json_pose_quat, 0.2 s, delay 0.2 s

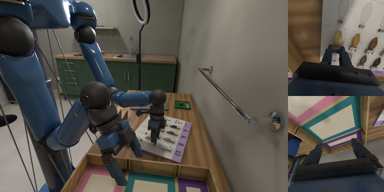R 462 -316 189, 44 -12 -89, 26 97 0, 94. L 516 -20 56, 0 0 -100, 28 96 0, 25. Base. Camera 539 -617 540, -13 91 -39, 99 15 2
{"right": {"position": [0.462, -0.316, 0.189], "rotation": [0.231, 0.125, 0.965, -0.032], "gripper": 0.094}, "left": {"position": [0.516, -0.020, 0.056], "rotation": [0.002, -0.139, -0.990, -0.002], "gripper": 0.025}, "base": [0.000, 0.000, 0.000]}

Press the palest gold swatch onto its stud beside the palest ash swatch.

{"left": {"position": [0.517, -0.022, 0.052], "rotation": [0.001, -0.139, -0.990, 0.000], "gripper": 0.012}}
